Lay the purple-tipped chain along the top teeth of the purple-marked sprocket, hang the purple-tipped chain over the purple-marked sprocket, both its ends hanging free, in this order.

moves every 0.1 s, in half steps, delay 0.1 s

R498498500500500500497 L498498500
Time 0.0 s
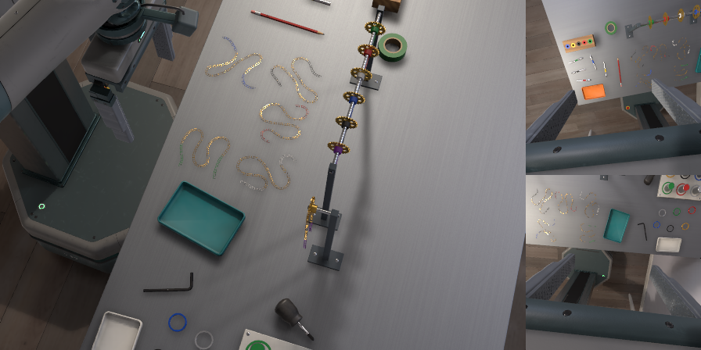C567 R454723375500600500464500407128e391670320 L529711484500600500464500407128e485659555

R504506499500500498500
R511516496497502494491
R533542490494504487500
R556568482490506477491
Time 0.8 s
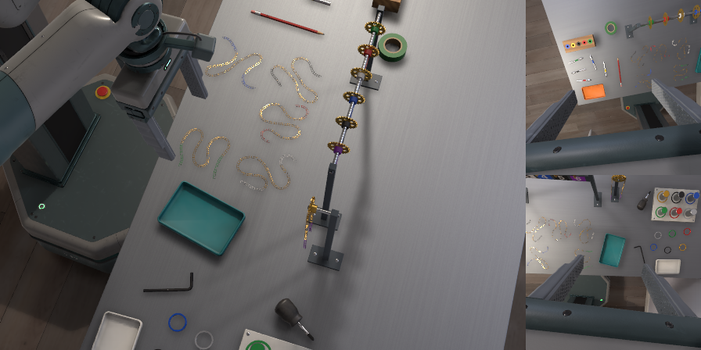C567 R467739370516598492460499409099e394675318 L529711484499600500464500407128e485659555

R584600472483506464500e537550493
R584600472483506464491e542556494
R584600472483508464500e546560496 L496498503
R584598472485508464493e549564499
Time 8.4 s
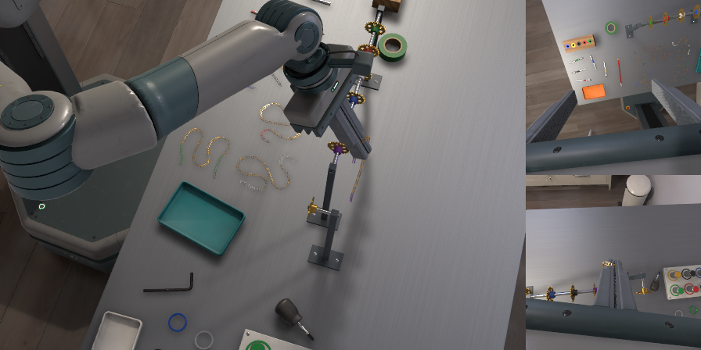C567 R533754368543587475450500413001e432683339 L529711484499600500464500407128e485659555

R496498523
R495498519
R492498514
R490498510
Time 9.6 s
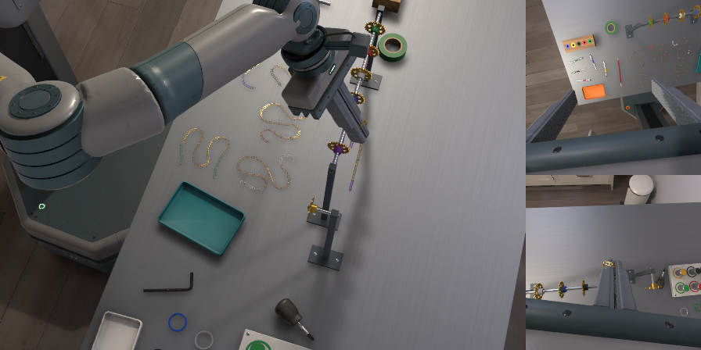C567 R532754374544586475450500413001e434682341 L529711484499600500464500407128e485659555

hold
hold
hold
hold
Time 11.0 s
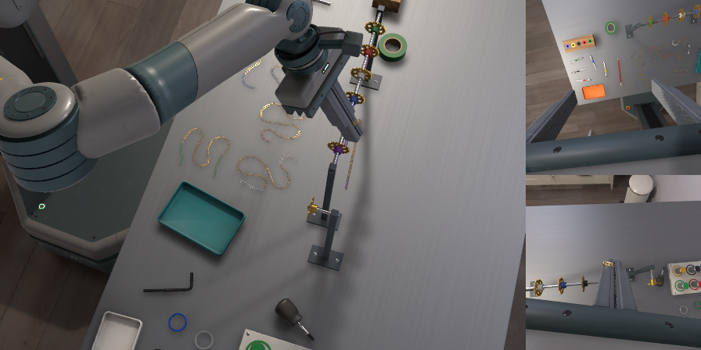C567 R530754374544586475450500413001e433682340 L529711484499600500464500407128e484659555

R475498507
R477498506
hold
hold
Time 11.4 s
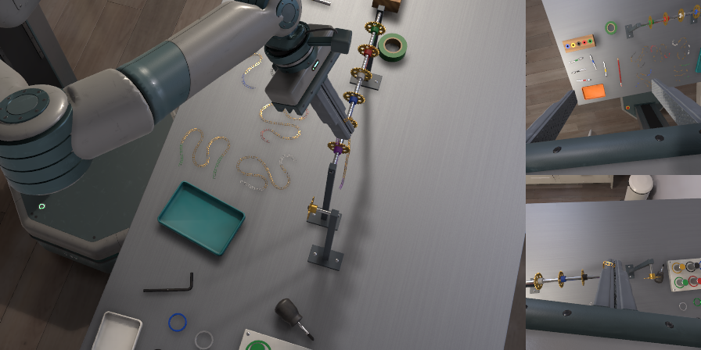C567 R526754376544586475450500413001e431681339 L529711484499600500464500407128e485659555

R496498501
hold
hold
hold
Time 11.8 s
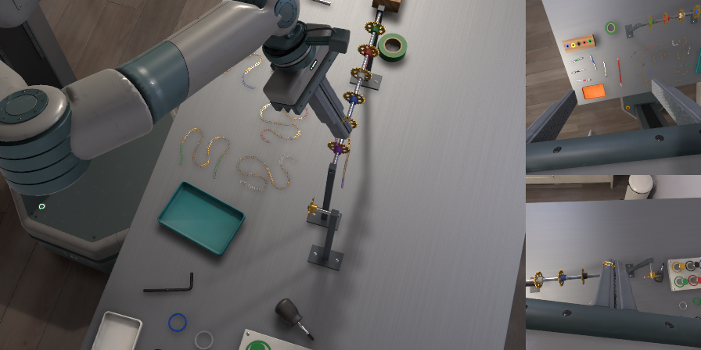C567 R526754376544586475450500413001e431681339 L529711484499600500464500407128e485659555

hold
hold
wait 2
R488498502
R475500507e493494497
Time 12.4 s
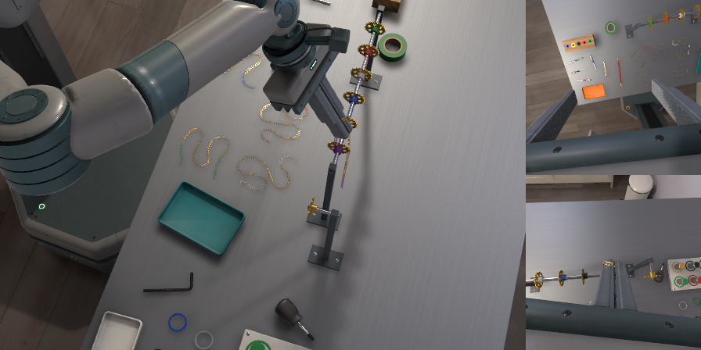C567 R526754376544586475450500413001e431681339 L529711484499600500464500407128e485659555

R452506517500500498500e489490494
R434514526499500496500
R418530540497500496500
R411546545497500496500
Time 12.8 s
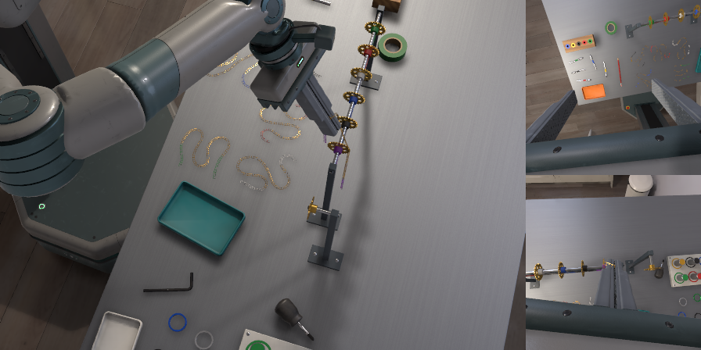C567 R518756379545586475450500413001e428679337 L529711484499600500464500407128e485659555

R414566542497500496500
R425582534497500494500
R441598523
R456610516497500496500e533562502
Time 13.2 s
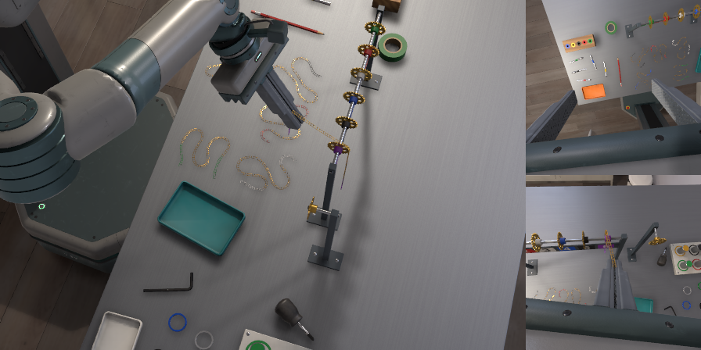C567 R506765385547584473450500413001e429682336 L529711484499600500464500407128e485659555

R477616506497500496500e535572502
R498618500497498494500e538580507
R521616494e536588506
R540610486499500494500e534584510
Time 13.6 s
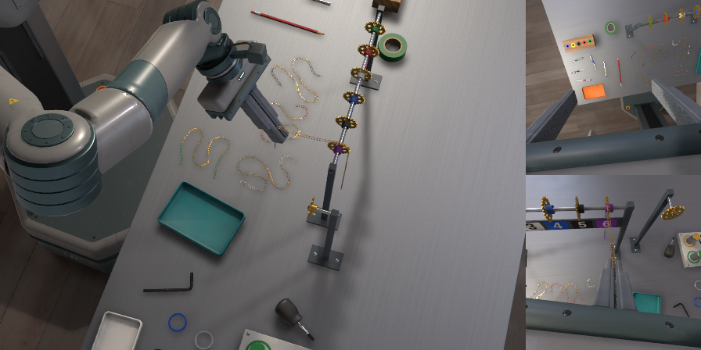C567 R502784387549582472450500413001e434693337 L529711484499600500464500407128e485659555

R561596481499500494500
R577580476497500492500
R581556475
R573536476497498494500
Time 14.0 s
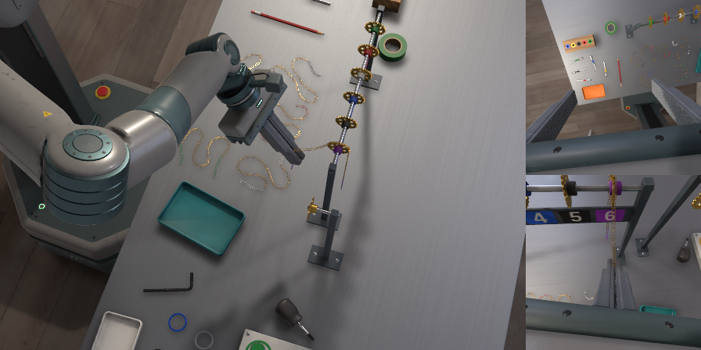C567 R511801384552581471450500413001e440706339 L529711484500600500464500407128e485659555

R556516482
R536506487
R519498492
hold
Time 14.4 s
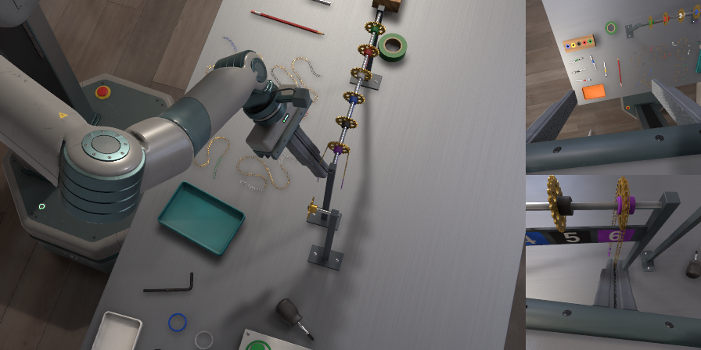C567 R521806381553579470451500413001e442710341 L529711484499600500464500407128e485659555

hold
hold
hold
R498498500500500500525
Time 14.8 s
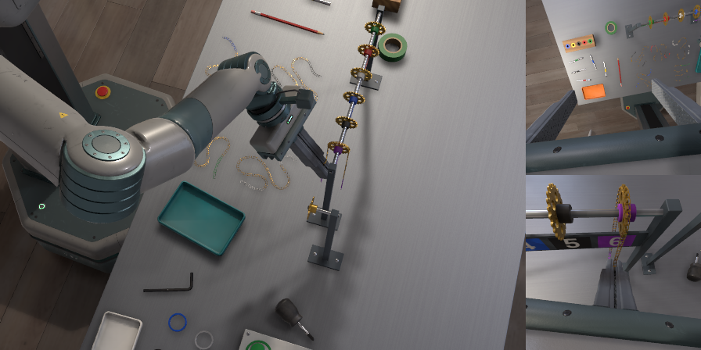C567 R523806380554579470451500413001e442711341 L529711484499600500464500407128e485659555

hold
hold
hold
R489496504
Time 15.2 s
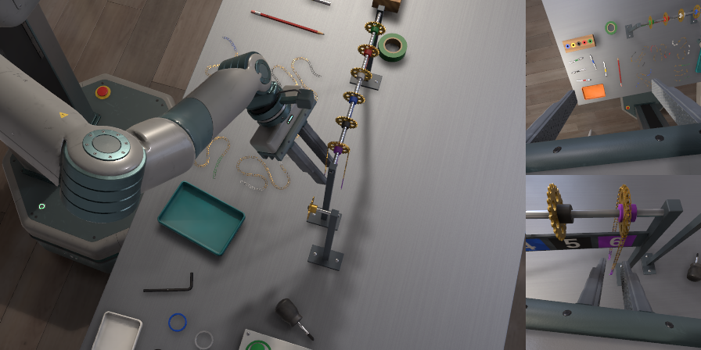C567 R523806380553579470451500413026e443711341 L529711484499600500464500407128e485659555

R472490513
R450474526500500500540
R431448535500500500540
R422420541500500500540
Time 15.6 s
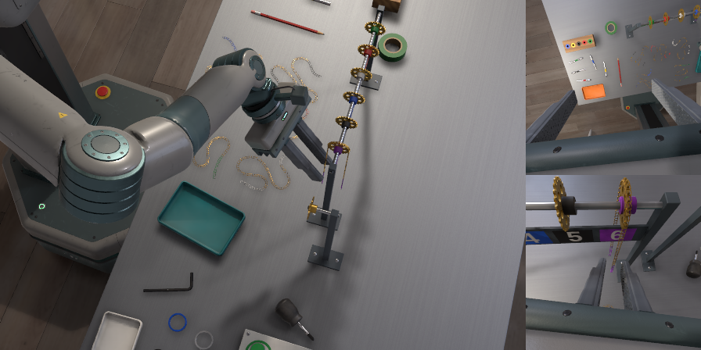C567 R519805382554579470451500413031e442710341 L529711484499600500464500407128e485659555

R426398538500500500528e484426499
R441396531
R459410522
R474438511
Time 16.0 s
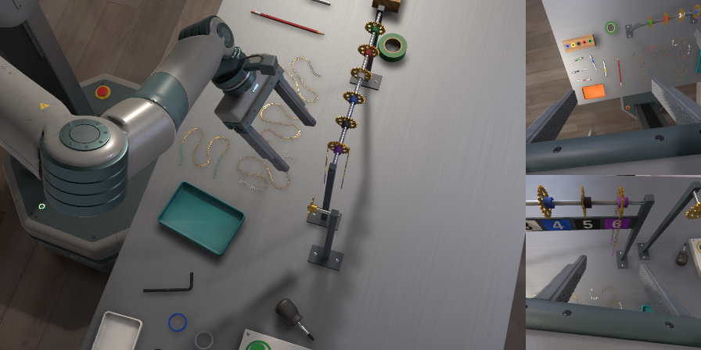C567 R508790389554579471452501413090e439699340 L529711484499600500464500407128e485659555

R487466505
hold
hold
hold
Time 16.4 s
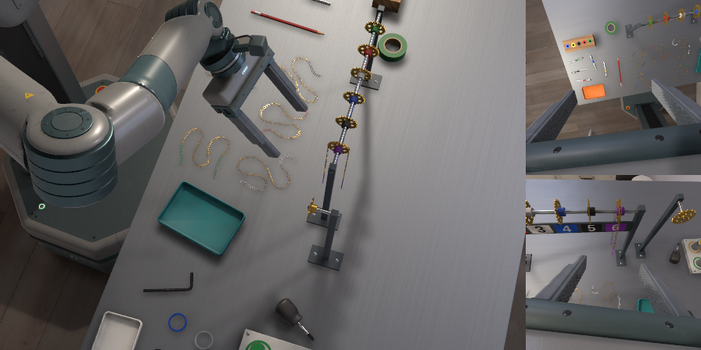C567 R505783390554579470451500413090e438694340 L529711484499600500464500407128e485659555

hold
hold
hold
hold
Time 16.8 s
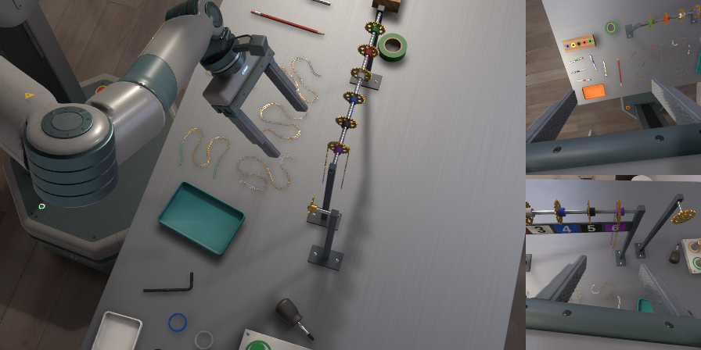C567 R505783390554579470451500413090e438693340 L529711484499600500464500407128e485659555

hold
hold
hold
hold
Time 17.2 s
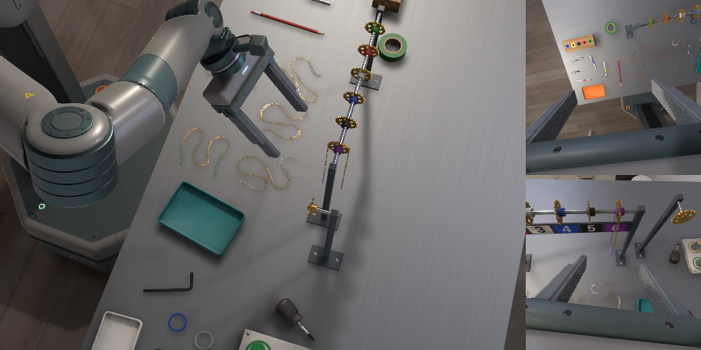C567 R505783390554579470451500413090e438693340 L529711484499600500464500407128e485659555

done
